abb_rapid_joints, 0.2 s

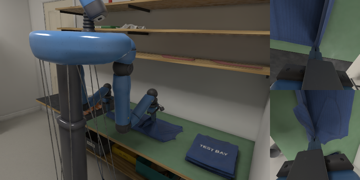R joints 4 -4 128 1 -111 -94, 425 -239 154, 23 0 -97, 97 0 23, 3. L joints 9 2 107 1 -107 -100, 444 274 74, 3 0 -100, -100 1 -3, 3. Torso joints 726. Base. Camera -643 -837 758, 77 57 -30, 60 -80 4
T_ROB_R: MoveAbsJ [4.4,-4.1,128.0,0.9,-110.7,-93.9], vmax, fine, tool0;
T_ROB_R: g_MoveTo 2.6;
T_ROB_L: MoveAbsJ [9.4,2.0,107.0,0.5,-107.4,-99.7], vmax, fine, tool0;
T_ROB_L: g_MoveTo 2.9;
Set_torso [726.1];
Set_base [0.0,0.0,0.0];

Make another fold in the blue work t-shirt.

T_ROB_R: MoveAbsJ [4.2,-0.2,124.4,0.9,-110.7,-93.7], vmax, fine, tool0;
T_ROB_R: g_MoveTo 3.1;
T_ROB_L: MoveAbsJ [9.3,3.5,105.6,0.5,-107.4,-99.5], vmax, fine, tool0;
T_ROB_L: g_MoveTo 0.0;
Set_base [-0.1,0.0,0.0];
